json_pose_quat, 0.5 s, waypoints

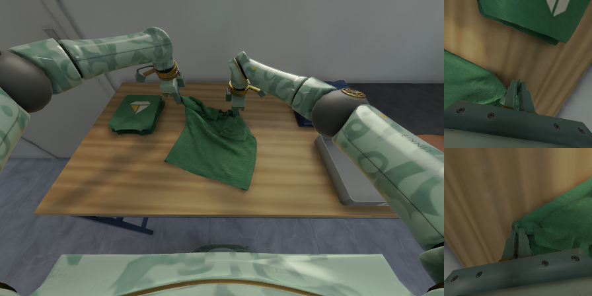R 661 -59 33, 21 1 -98, -98 1 -21, 4. L 655 171 94, 20 -2 -98, 98 5 20, 7. Base. Head 0 55. Camera 159 0 472, 57 0 -82, 0 -100 0
{"right": {"position": [0.661, -0.059, 0.033], "rotation": [0.078, -0.700, 0.706, -0.071], "gripper": 0.004}, "left": {"position": [0.655, 0.171, 0.094], "rotation": [0.077, 0.685, 0.722, 0.062], "gripper": 0.007}, "base": [0.000, 0.000, 0.000], "head": [-0.001, 0.961]}

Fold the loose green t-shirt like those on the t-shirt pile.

{"right": {"position": [0.661, -0.059, 0.032], "gripper": 0.000}, "left": {"position": [0.622, 0.186, 0.066], "rotation": [0.053, 0.669, 0.740, 0.037], "gripper": 0.008}}
